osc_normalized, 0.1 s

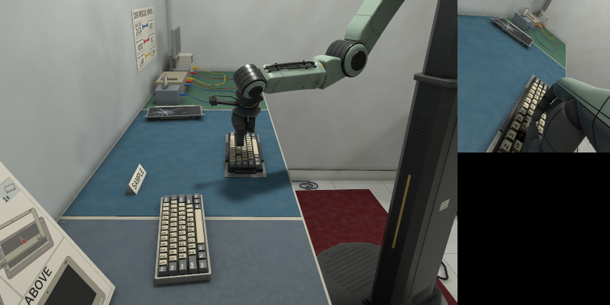R 215 538 60, 1 0 -100, 85 -53 0, 3, tips 23 40 129, 24 69 131, 8 54 76, -13 52 68. Base. Camera -682 1119 505, 78 -47 -41, -52 -86 0

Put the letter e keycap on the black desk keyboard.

[-0.010, 0.004, -0.030, -0.003, 0.014, -0.011, 1.00, 0.000, 0.000, 0.000, 0.000, 0.000, 0.000, 0.000, 0.000, 0.000, 0.000, 0.000, 0.000, 0.000, 0.000, 0.000]
